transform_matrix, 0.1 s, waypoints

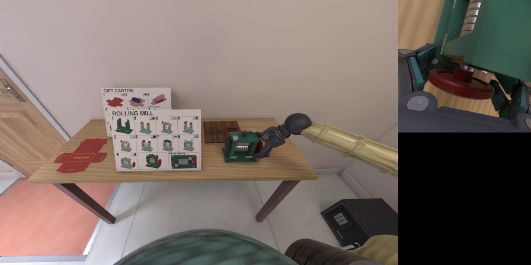R 539 -418 845, 37 31 -88, 93 -20 32, 95. Camera 133 -20 1360, 74 -17 -65, -23 -97 0
matrix: 0.076 0.927 0.368 0.539 0.928 -0.200 0.313 -0.418 0.364 0.318 -0.875 0.845; gripper: 0.095

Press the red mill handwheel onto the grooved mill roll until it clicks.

matrix: 0.075 0.927 0.368 0.540 0.929 -0.199 0.313 -0.411 0.364 0.318 -0.875 0.846; gripper: 0.085
